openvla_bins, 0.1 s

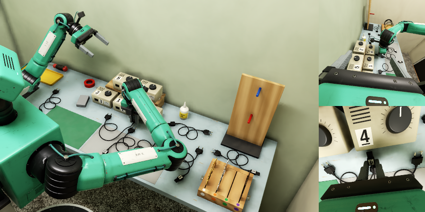R -122 72 1452, -1 74 67, 89 31 -33, 19. L -286 -272 1394, 78 62 3, -46 61 -65, 110. Base. Camera 1069, 2 -74 -67

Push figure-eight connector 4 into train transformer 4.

129 128 129 128 128 129 0 128 128 128 128 128 128 255 128 128 128
